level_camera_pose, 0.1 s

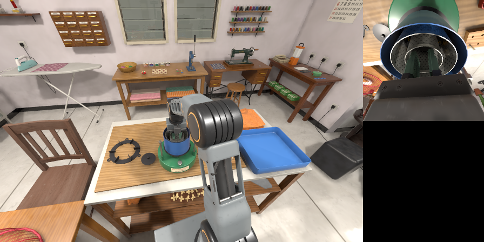R -26 541 524, 0 100 -1, 98 0 17, 22. Base. Camera 744, 0 64 76, 100 0 0
R493635381500600499598500517022 B500500500

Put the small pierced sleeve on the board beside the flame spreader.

R493640381500600500598500517038
